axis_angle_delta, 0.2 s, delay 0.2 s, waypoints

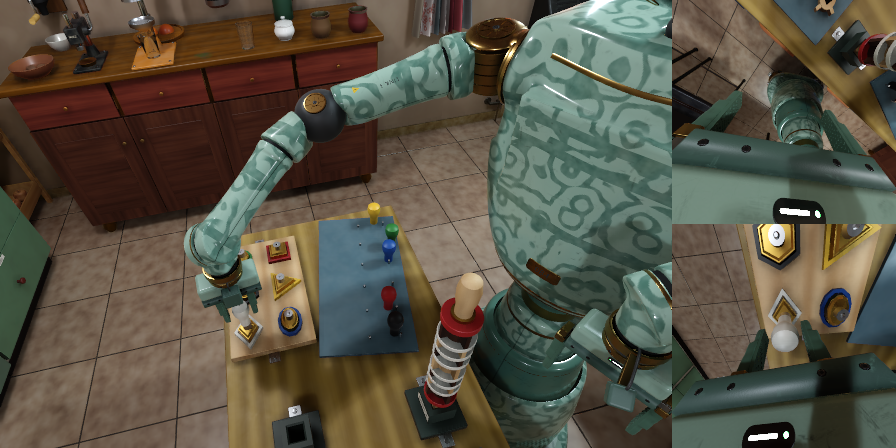R 575 -376 101, 0 0 -100, -95 32 0, 46. L 282 157 220, 4 0 -100, 0 -100 0, 110. Base. Camera 687 140 810, -42 -58 -70, -78 63 -6

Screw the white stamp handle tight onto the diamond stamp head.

right position: 0.0 0.0 0.1; rotation: 0.00 0.00 1.00 18.2
left position: -0.1 0.0 -0.1; rotation: 0.69 -0.72 -0.02 0.3
base: 0.0 0.0 0.1
